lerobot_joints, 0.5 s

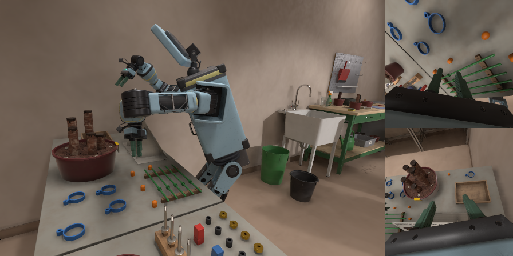R joints 103 49 -40 102 82 -94 11, 562 -263 1205, 52 37 -77, 57 -82 0, 64. L joints 116 39 -108 122 -92 101 -125, 368 239 914, -12 43 -89, -50 -80 -32, 30. Torso joints 440. Base. Camera 194 1198 1301, -9 -96 -25, -100 8 4
{"right_j1.pos": 102.6, "right_j2.pos": 49.3, "right_j3.pos": -40.1, "right_j4.pos": 101.5, "right_j5.pos": 82.2, "right_j6.pos": -93.8, "right_j7.pos": 11.0, "right_grip.pos": 59, "left_j1.pos": 116.3, "left_j2.pos": 39.2, "left_j3.pos": -108.3, "left_j4.pos": 122.2, "left_j5.pos": -92.5, "left_j6.pos": 101.3, "left_j7.pos": -125.4, "left_grip.pos": 28, "t1.pos": 439.8, "forward.pos": 0.0, "left.pos": 0.0, "turn_left.pos": 0.0}

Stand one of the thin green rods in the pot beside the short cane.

{"right_j1.pos": 102.5, "right_j2.pos": 49.3, "right_j3.pos": -40.1, "right_j4.pos": 100.9, "right_j5.pos": 82.1, "right_j6.pos": -93.6, "right_j7.pos": 10.5, "right_grip.pos": 59, "left_j1.pos": 116.2, "left_j2.pos": 38.8, "left_j3.pos": -108.2, "left_j4.pos": 121.7, "left_j5.pos": -92.4, "left_j6.pos": 101.4, "left_j7.pos": -125.6, "left_grip.pos": 28, "t1.pos": 439.8, "forward.pos": -62.2, "left.pos": 48.5, "turn_left.pos": -4.9}
